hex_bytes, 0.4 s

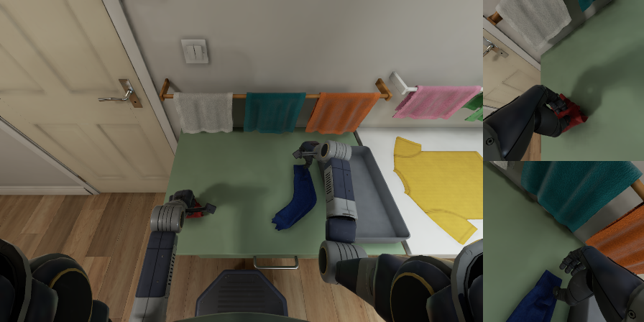R 261 682 474, 0 100 0, -5 0 100, 37, tips 15 21 124, 21 73 125, 4 73 125, -13 73 122, -28 76 109. L -181 693 266, 2 100 -4, 17 -5 -98, 3, tips 17 -42 122, 21 -60 125, 4 -60 124, -13 -56 122, -27 -57 110. Base. Head 0 55. Camera 1559, 0 82 57, 100 0 0

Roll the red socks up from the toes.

8008008008008008009D08008008008008008008008008008008008008008008007F57647F34C8816777FFF800800800800800800800800800800800800800800800800800800800800
